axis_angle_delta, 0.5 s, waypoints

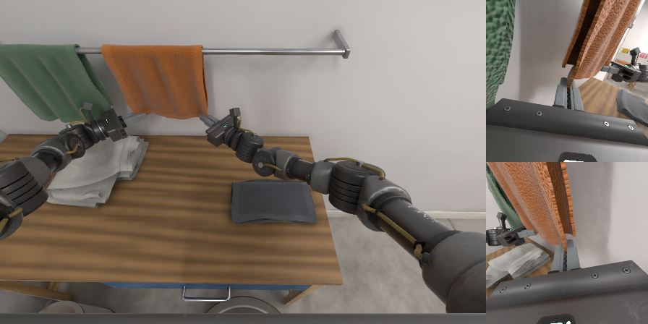R 712 134 1016, 67 74 0, 74 -67 0, 3. L 732 353 1010, 56 -83 0, -83 -56 0, 3. Base. Head 0 52. Camera 126 0 1520, 61 0 -79, 0 -100 0

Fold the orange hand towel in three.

right position: -6.6 -0.5 4.4; rotation: -0.14 -0.69 0.71 0.6; gripper: 0.2
left position: -7.8 0.2 4.6; rotation: 0.00 0.00 1.00 4.2; gripper: 0.3
base: 0.0 0.0 0.0
